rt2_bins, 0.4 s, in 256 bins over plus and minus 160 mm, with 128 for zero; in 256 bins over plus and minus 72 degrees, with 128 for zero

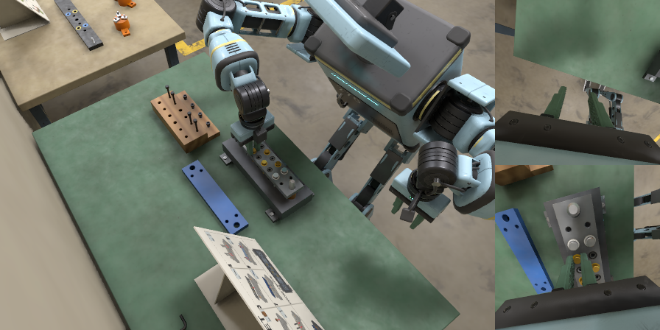R 476 -90 110, -1 0 -100, -99 11 1, 13. L 371 333 173, 0 1 -100, 0 -100 -1, 42. Base. Camera 916 437 1028, -35 -44 -82, -76 65 -3

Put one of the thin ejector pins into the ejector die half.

0 128 128 130 128 128 128 193 128 128 128 128 128 128 157 128 128 128
